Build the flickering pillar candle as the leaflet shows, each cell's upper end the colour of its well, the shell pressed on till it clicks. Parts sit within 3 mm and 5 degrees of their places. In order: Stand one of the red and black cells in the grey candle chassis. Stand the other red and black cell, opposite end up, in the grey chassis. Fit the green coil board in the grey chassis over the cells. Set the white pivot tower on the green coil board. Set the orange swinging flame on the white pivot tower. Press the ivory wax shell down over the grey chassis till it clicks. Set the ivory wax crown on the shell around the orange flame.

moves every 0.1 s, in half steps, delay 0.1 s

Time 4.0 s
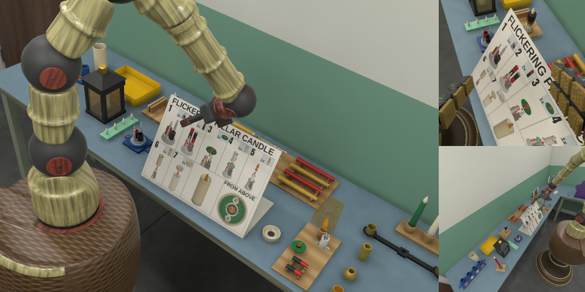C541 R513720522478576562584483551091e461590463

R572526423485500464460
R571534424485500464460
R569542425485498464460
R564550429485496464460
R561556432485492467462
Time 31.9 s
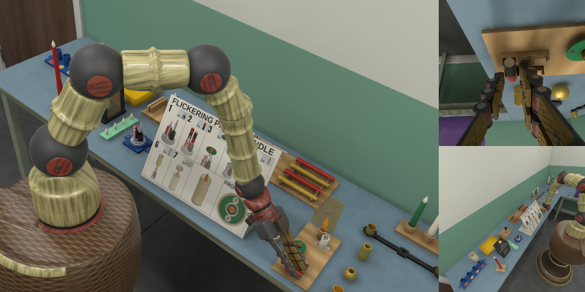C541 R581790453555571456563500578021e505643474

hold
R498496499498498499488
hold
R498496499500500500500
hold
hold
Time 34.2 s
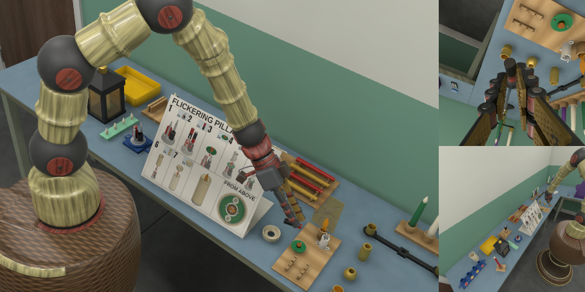C541 R573743463554577466517529594013e477601469

R475410525488468516500
R474418526486466515500
R470426529486466515500
R466432531488466516500
R465440533489466514500
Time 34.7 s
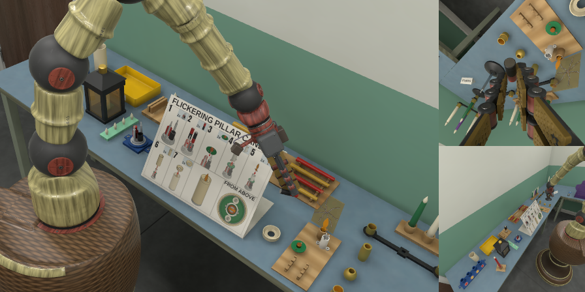C541 R565720471552581473481542589013e461588466

R462448535487466513500
R459454535488466511500
R458456537488464511500
R455462538488464511500
R454466540490464512500
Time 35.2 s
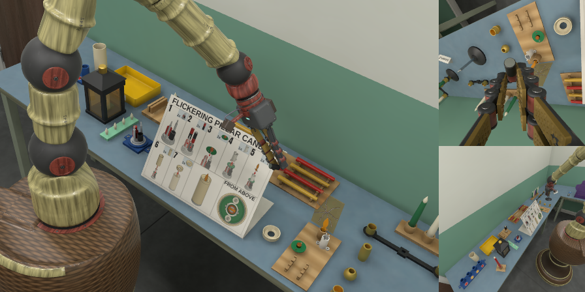C541 R556709480551584480453547574013e446582463

R453472541491464511500
R451476540489464510500
R448480541487464509500
R447482542490462508500
R446484544490462508500
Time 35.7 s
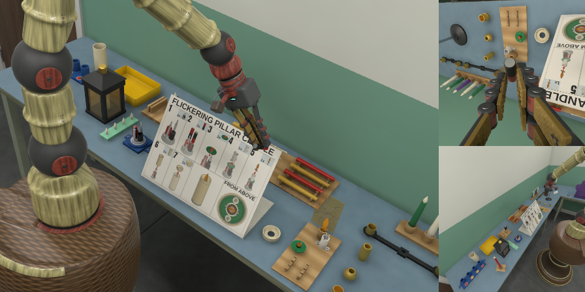C541 R542702492549586488426549546013e435580459

R445488543491462506500
R443492545491462506500
R442494546491462506500
R442496546490462505500
R442498546491462504500
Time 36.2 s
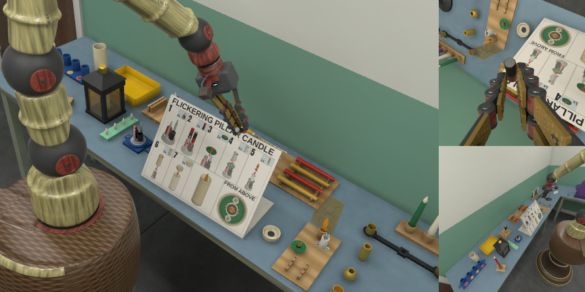C541 R529701503548588496414548517013e427580455

R441502548491462504500
R440504547491462504500
R440506547492462502500
R439506549492462502500
R437508548492462502500
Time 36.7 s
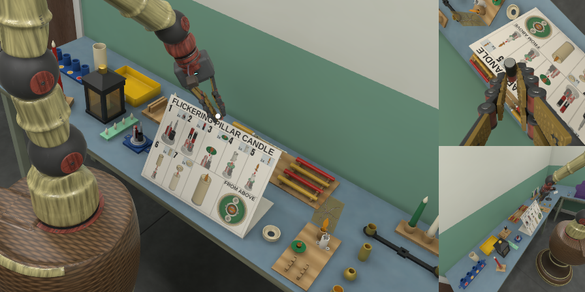C541 R514702515547588504413547483013e423580451

R436512549492462502500
R438514550493460500500e502506497
R439514549491460499500
R438516546492462497500
R440518547492462497500
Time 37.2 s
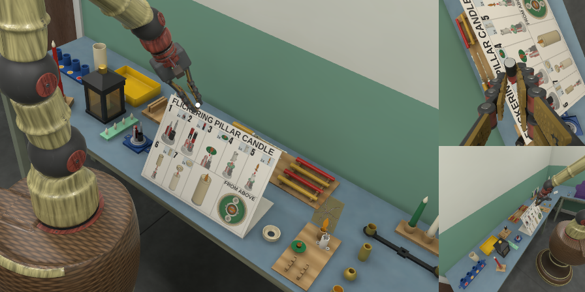C541 R498705529545588512426545450013e423581449

R440522547492462497500
R442524546493462496500
R443524545493460496500
R445526543493460496500
R447528540494462494500
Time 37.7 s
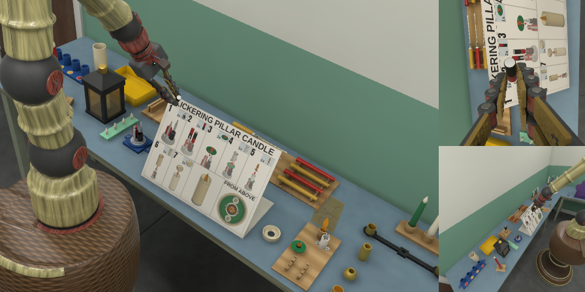C541 R482711541544587521450543425013e426581454

R448532541494462491500
R452534538494462491500
R453536537494462491500
R454538535494464491500
R457542534495464490500
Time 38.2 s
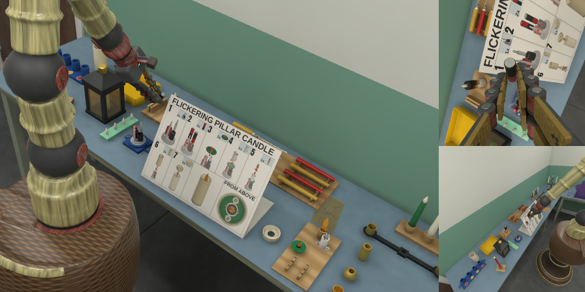C541 R468722553543585530485540409013e428583466

R461544532495464490500
R463548529494464487500
R465550525495464485500
R468554525495464485500
R471558524495464485500
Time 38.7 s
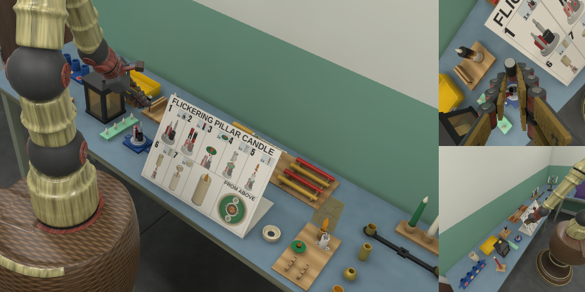C541 R458736562542582539521534408013e427590480

R474562522495464485500
R477566518495466482500
R480570516495466482500
R484576514496466481500
R488582511496468481500
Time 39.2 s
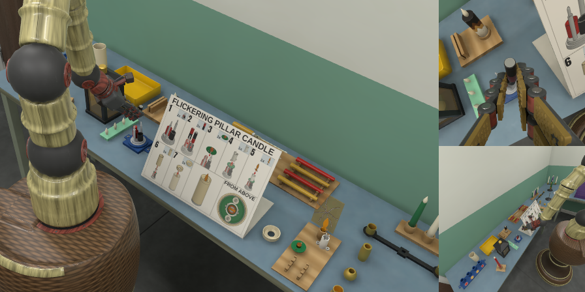C541 R452753567541578547550524417013e425604495

R494590506497468479500
R498594503497468479500
R503590499496472481500
R507580497497476482500
R507562497499482487500
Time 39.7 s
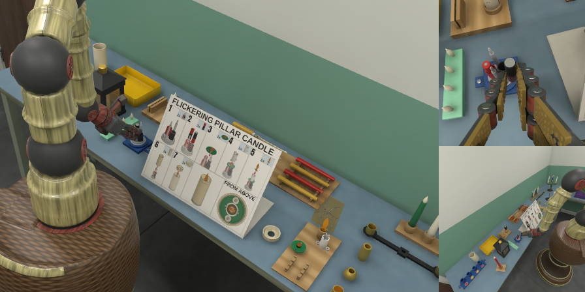C541 R451777569541573555574508433013e424626512

R506542494498488492500
R503520495
R502504497501498498500
hold
hold
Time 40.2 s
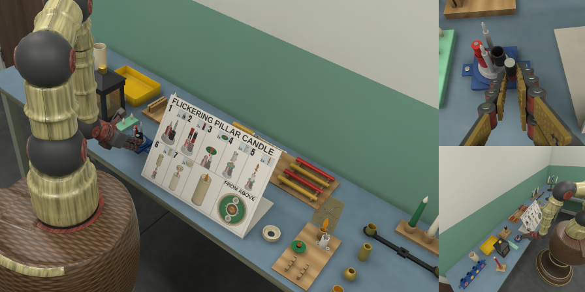C541 R452785569541571558579503439013e424633515

hold
hold
R504498498
R505496496
R505496496
hold
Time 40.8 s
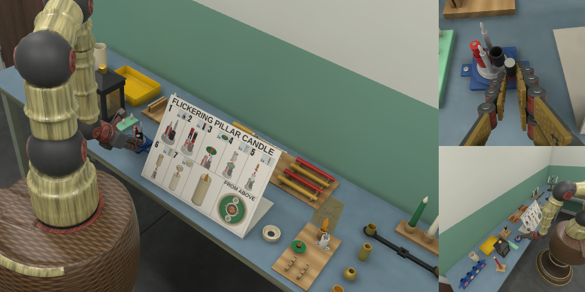C541 R452785569541571558579503439013e424633515

R501498498
hold
R499500497
R500506496
R500512496499500502500
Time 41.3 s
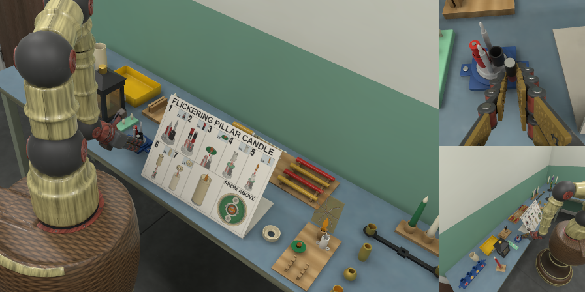C541 R452787568541571557579503439013e424634516

R501510498
R500506500
R499508497
R499508497
hold
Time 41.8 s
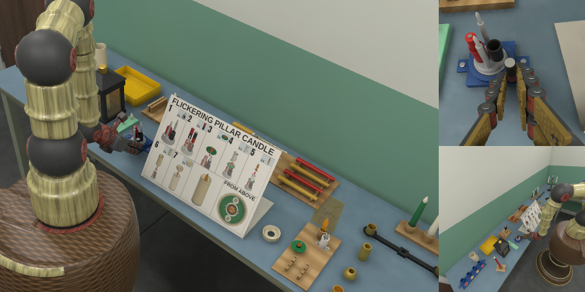C541 R452790568541571557579504439013e424636518

R501500498
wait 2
R502498497
R502496497500500500513
hold
R501496498
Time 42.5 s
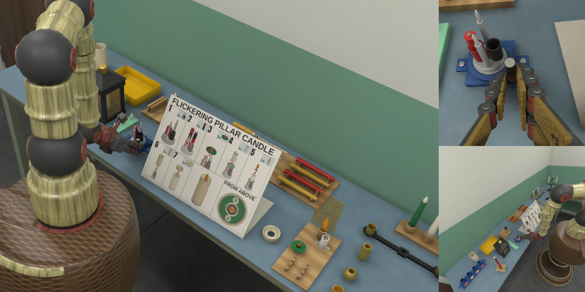C541 R452790568541571557579503439014e424636518

hold
hold
hold
R501496498499500502500
R501490498492500505500
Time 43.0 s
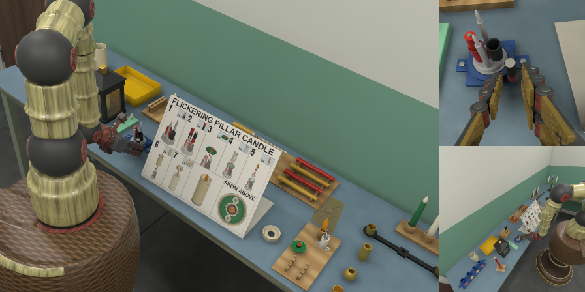C541 R452789568541571557579504439026e424636517

R503484499485500509500
R505480503478500517500
R507478504473500521500
R505476503470500521500
R505476503470500521500
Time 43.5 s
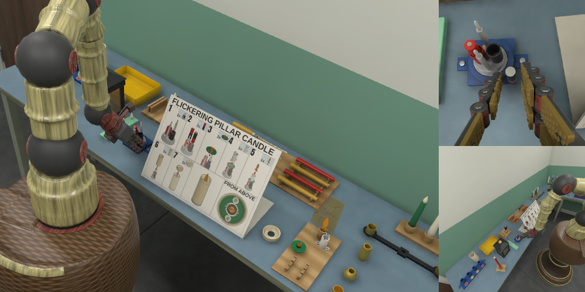C541 R453784569528588538579502438026e431624515

R503480502471500520500
R504484505474498519500
R502488504478498517500
R503488502484500511500
R503494499487500509500
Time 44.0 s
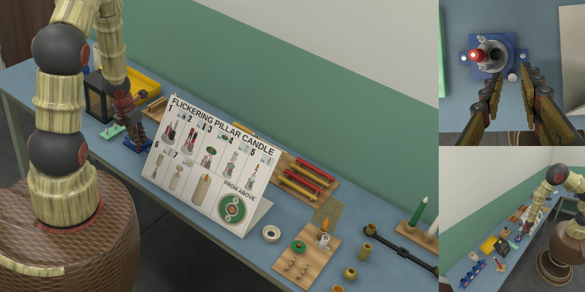C541 R454781571515597520579501439026e438614527

R502496497491500506500
R502498497494500506500
hold
R500500496499500502500
hold
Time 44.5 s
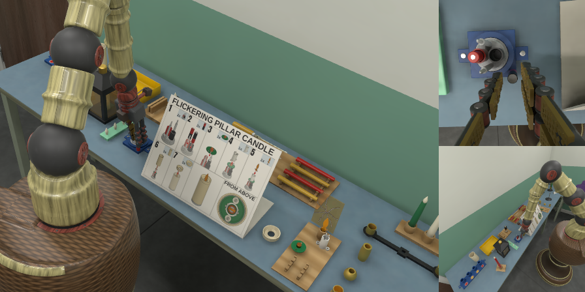C541 R454781571511598515579501439026e441612531

hold
R501498498
hold
hold
Re497512489
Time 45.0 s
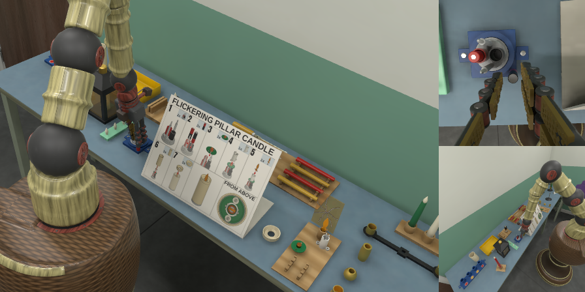C541 R454781571511598515579501439026e441612531

Re498512485
Re496514481
Re496516476
Re495518471
Re494518468
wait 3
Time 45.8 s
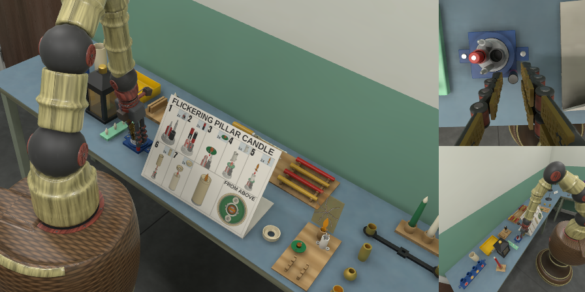C541 R454780571511598516579501439026e440614526

hold
hold
hold
R500496496
hold
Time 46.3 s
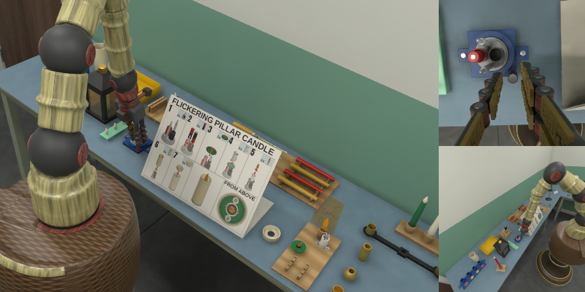C541 R454781571511598515579501439026e440614527

R502498497497500501500
R504496498489500507500e514500523
R504494500480500513500
R501492503478500517500
R494496501478498519500
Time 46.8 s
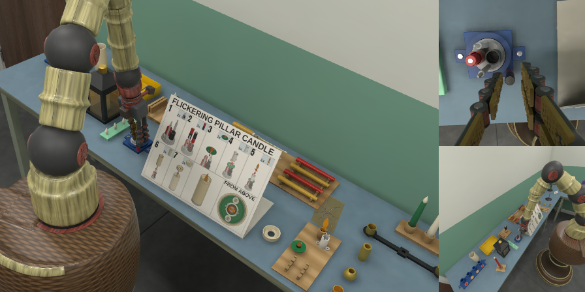C541 R455780571505600503579498438026e443613530

R492494505486498515500
hold
Re500516481
Re500516481
hold
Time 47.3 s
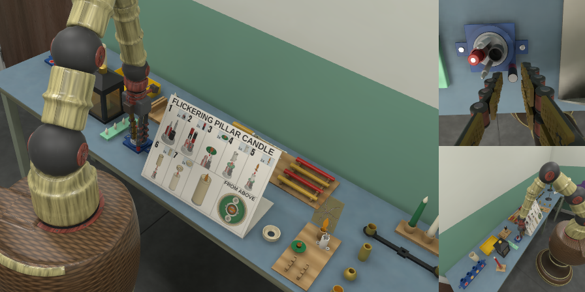C541 R454780571500600499579499439026e445614531

R503498499502500501483
R504496498501500503500
hold
hold
hold
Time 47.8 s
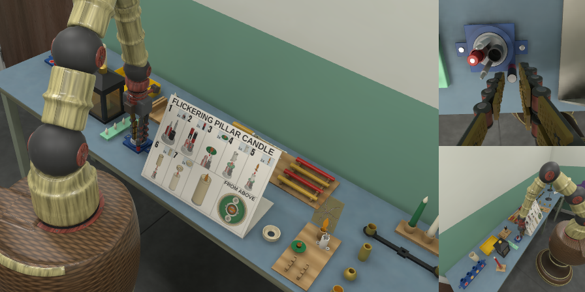C541 R455780572499600499579500439013e445614531

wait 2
R501498498500500500497
R501496498500500500497
R501496498500500500497
R501498498500500500497
R501496498
R502482497
R501462498
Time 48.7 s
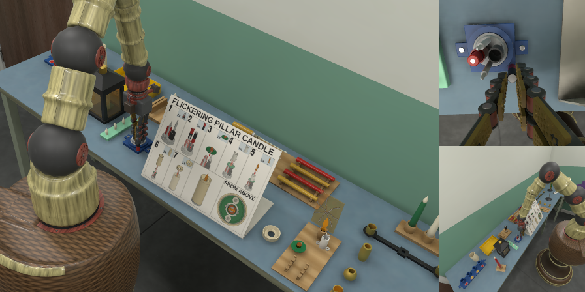C541 R455779572499600499579500439012e445613531

R500446500
R500440504
R502450520
R503468537
R504488543
